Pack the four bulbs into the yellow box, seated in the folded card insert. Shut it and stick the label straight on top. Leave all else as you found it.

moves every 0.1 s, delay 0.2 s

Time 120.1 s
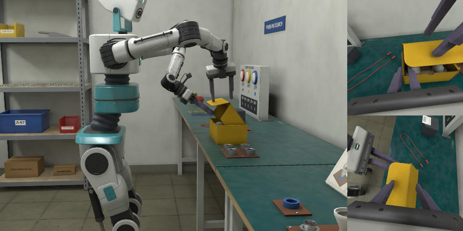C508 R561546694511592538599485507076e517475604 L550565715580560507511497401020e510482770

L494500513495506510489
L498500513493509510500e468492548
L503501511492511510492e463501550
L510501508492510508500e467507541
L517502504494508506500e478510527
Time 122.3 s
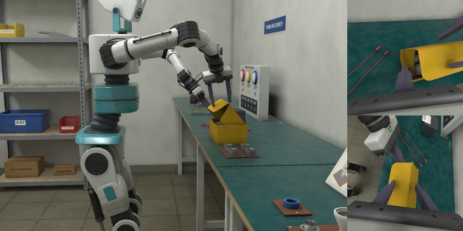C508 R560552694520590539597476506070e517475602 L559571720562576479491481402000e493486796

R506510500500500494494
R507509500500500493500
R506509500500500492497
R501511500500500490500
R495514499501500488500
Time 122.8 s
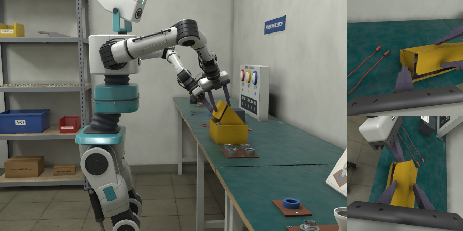C508 R562557695531586540593464506058e516474602 L559571720562576480491481402000e493486796

R492516499501500489500
R492515499500500492506
R493511499499500502500e501500503
R493506499499500512508e499488507
R495501499499500516500
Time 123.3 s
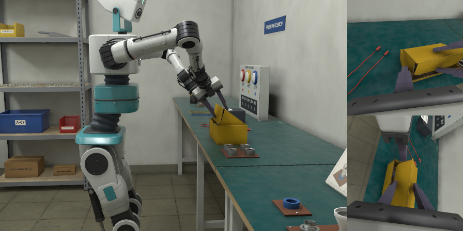C508 R560563694547578541584446506056e517476601 L559571720562576480491481402000e493486796

R495501500499500517510 L500505501
R495500501499500515500 L500500501
R494502501499500512500 L500495501
R493506500499500508500 L500491501
R494508500 L500490500
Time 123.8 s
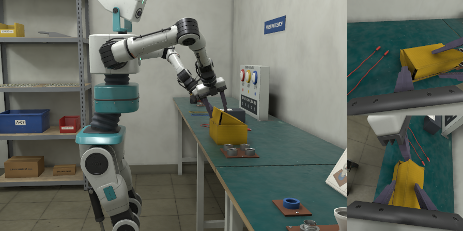C508 R557564694526588539595469507066e517473603 L559571720562576480491481402000e493486796

R495507500500500501500 L500494500
L500497500
R496506500
hold
hold
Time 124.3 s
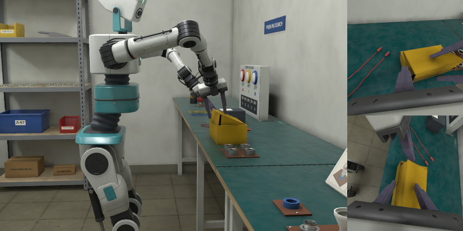C508 R556565694521589539596474506067e517475603 L559568720561576480492481402000e493484797

R495508500
R494511500
hold
hold
R493513500
R493516500
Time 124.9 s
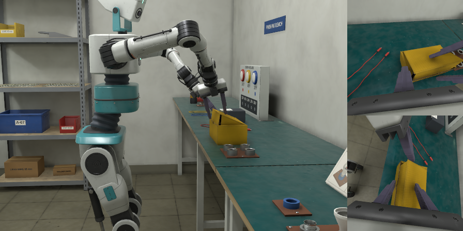C508 R556565694523589540596473506067e517475603 L559568720562576480492481402000e493484797

L501501500
hold
hold
R492516500
hold
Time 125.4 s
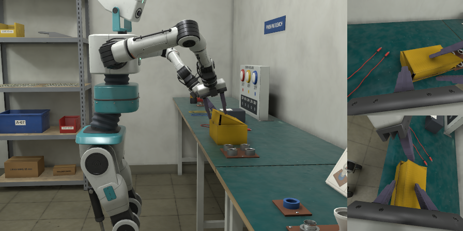C508 R556565694524588540596471506067e517475603 L559568720562576480492481402000e493484797

hold
R492519500
R492521500
hold
hold
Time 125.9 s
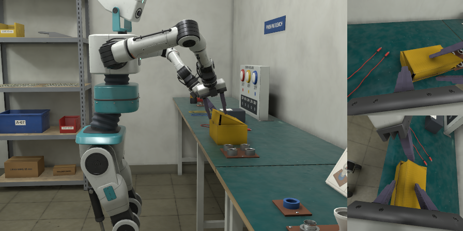C508 R556565694524588540596471506067e517474603 L559568720562576480492481402000e493484797

R491524500
R491526500
R497514501
hold
hold
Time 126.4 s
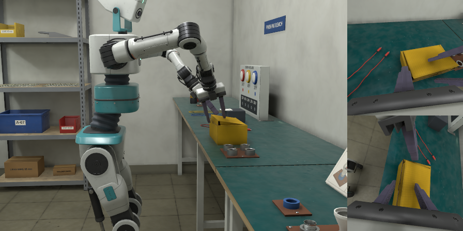C508 R555570694523589539596473506066e518477604 L559568720561576480492481402000e493484797

hold
R497508500 L499496504
R498509499 L497491510502501500510
R498514499 L497488519505503500508
R498518499e503508504 L498489528507506499510e476497519
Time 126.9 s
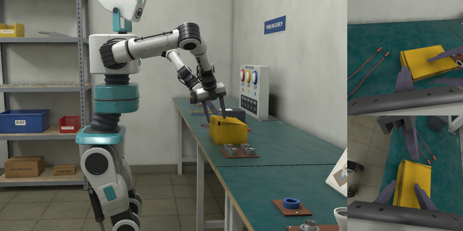C508 R555570694522589539596474506066e518477604 L559567721561576480492481402000e492483797

R498520500e503509505 L501494537510509499500e472505522
R498518500e503509504 L503500542513511498503e472506520
L505501542514512498500e473507519
R498514499499499503500 L506502543514512498511e474508516
L506503544514512498500e473509515
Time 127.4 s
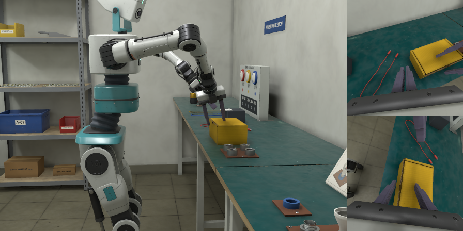C508 R554573694522589540596473506066e518478605 L558562737561578484479497402006e480483807

L505502543514512498504e474508513
L506501542514512498500e476506511
L506501542514512499504e477507510
L505502543514512499500e480507507
L505502544514512498504e482504505
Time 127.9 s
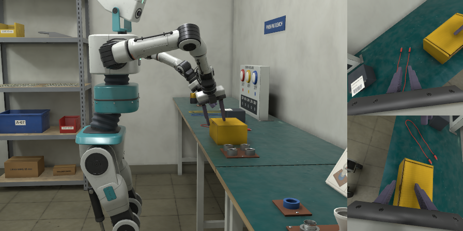C508 R554573694523589540596473507066e518478605 L560562760562578491458523412021e466487814

L506502543514513498500
L506502543514513498503
L506501543514512498500
L505501543514512498504
L506501542514512498500
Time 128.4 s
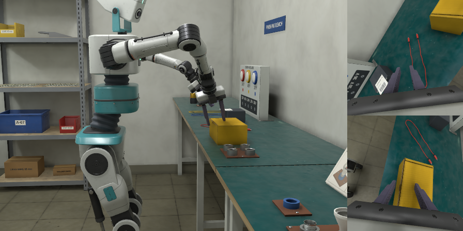C508 R554574694523589540596473507066e518478605 L562563783563577496441545433032e455490818

L506502543515512498504
L506502543515512498500
L505501542514512498504
L505501543514512498500
L506502542514512499500
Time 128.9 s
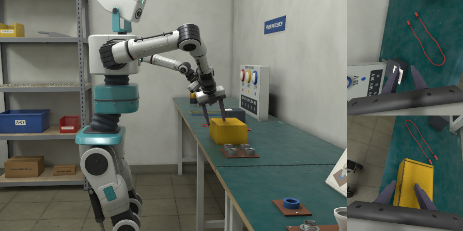C508 R554574694523589540596473507066e518478605 L565563806566575502431562462040e449492819

L507507536512510499500
L507511529510508499500
L505514519507505499500
L504513509503503499500
L503509503501501500500
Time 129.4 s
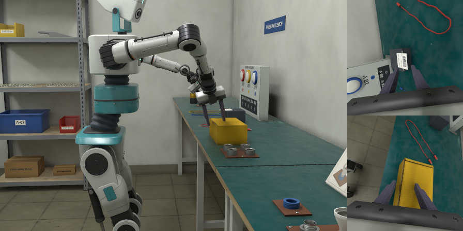C508 R554574694523589540596473507066e518478605 L567564825569572505428569489044e450493819

hold
hold
hold
hold
hold
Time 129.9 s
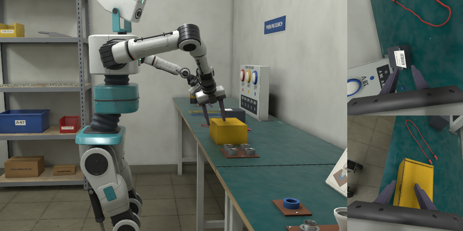C508 R554574694522589540596473507066e518478605 L568568829570571505429570495044e451493819

L502503501
L503504501
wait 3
R499505500
R499496499499500504475 L502502500
R504482497501500505500 L505505500
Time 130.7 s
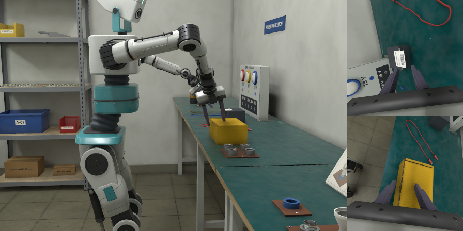C508 R554574694522589540596473507066e518478605 L568568829570571505429570495044e452493819

R511470494504499505460 L508507500500501500500
R521473488507499508460 L514511501
R530481484509498511460 L519514501
R536487482510498513460 L519511500
R535490482510498513500 L514506501500501500500
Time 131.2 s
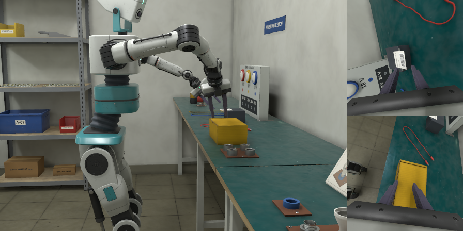C508 R559564691514589544598481506041e517480598 L572571829570572505429570495044e457494818

R527493486509499509500 L509503501
R518495491506499505500 L506502501
R509497496503500502500
hold
hold
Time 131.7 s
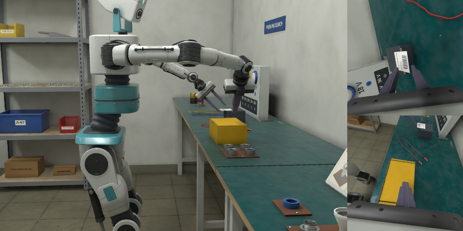C508 R575559683496581558600500508000e518493599 L579575830569572504428570496044e465495815

L500500500500500500460
L500500500500500500460
L500500500500500500460
L500500500500500500466
hold
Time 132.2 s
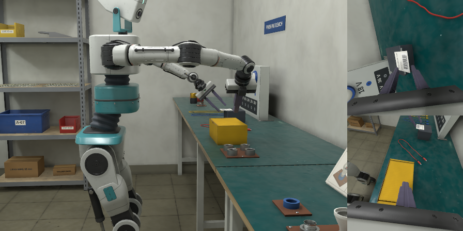C508 R575558683496581559600500507000e518494599 L579575830570572504428570496034e465495815

hold
hold
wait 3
L498500500
hold
hold
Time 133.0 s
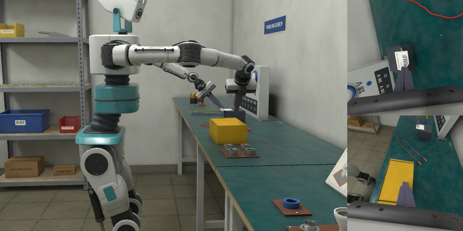C508 R575558683496581559600500507000e518494599 L580575830570572504429570496000e465495815

L497498499502500500500
L497497499504500500500
L496497499506500501500
L496496499506500501500e497498502
L496496499506500501500e497501503
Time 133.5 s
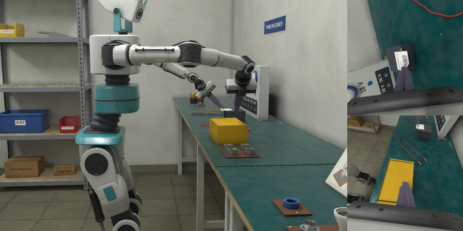C508 R576559683496581559600500507000e518494599 L580575830570571507429570499000e465494815

L496495499506500501500e496500502
R499500499 L496494499507500501500e496499502
L497491499506500500500e495500503
L497488499504500500500e495499502
L497485499e493497502
